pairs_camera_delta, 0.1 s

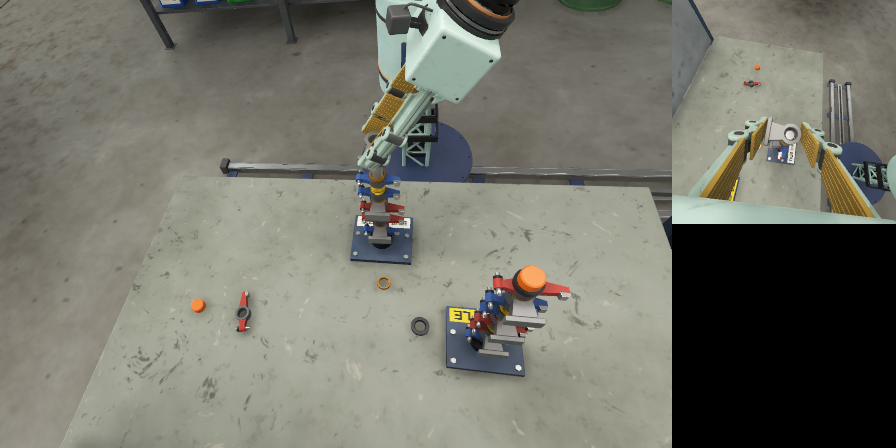R 65 -139 621, -37 44 82, 12 -85 51, 64. Camera 837, -14 -52 -84

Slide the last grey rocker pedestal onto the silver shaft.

position x=+2 y=+7 z=+11 rotation rx=+0.0 ry=+0.0 rz=-0.1 grip=-10
